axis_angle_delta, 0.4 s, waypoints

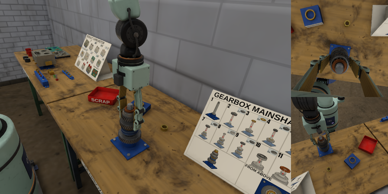R 510 -174 144, 0 0 -100, 0 -100 0, 85. Camera 168 -640 578, 58 65 -50, 76 -64 5

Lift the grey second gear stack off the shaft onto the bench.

position: 0.0 0.0 3.0; rotation: 0.67 0.61 0.43 0.3; gripper: 7.6
